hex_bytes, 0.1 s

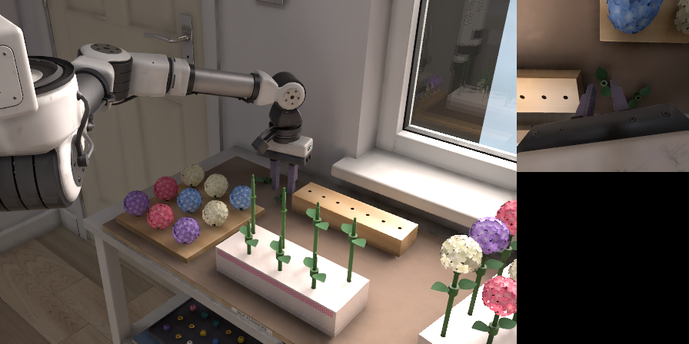R 55 609 1043, -1 100 1, -90 -1 44, 27. Base. Camera 1408, 0 48 88, 100 0 0

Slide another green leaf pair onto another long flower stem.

80080084A8017FF7F3C0F800800800
